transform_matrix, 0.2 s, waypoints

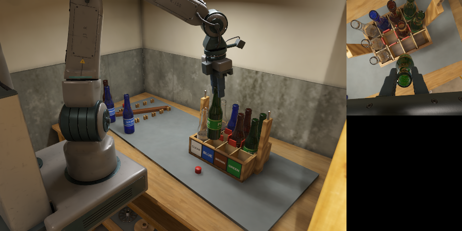R 451 -183 1176, 16 -6 -98, -41 -91 -1, 27. Base. Camera -243 -594 1477, 67 59 -44, 66 -75 0
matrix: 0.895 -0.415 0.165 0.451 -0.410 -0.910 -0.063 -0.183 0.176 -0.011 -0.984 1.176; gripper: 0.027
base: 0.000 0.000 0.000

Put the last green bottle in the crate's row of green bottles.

matrix: 0.855 -0.494 0.156 0.474 -0.487 -0.869 -0.086 -0.239 0.178 -0.002 -0.984 1.169; gripper: 0.000
base: 0.000 0.000 -0.001
